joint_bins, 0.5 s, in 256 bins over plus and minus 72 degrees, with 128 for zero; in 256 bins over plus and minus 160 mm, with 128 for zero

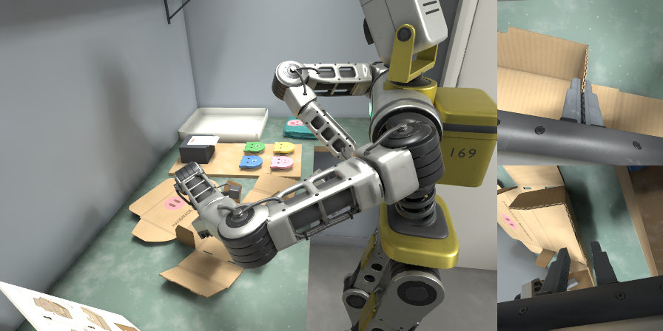R joints 98 -21 -124 128 45 -93 78, 261 55 80, 68 14 -72, -73 19 -66, 29. L joints 69 36 -82 83 93 -111 36, 388 210 66, -53 12 -84, 22 97 0, 2. Torso joints 472. Base. Camera 142 763 643, 29 -82 -50, -95 -30 -6

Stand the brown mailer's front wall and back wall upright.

121 135 123 123 116 131 118 61 128 128 128 128 128 128 128 0 126 128 128 128
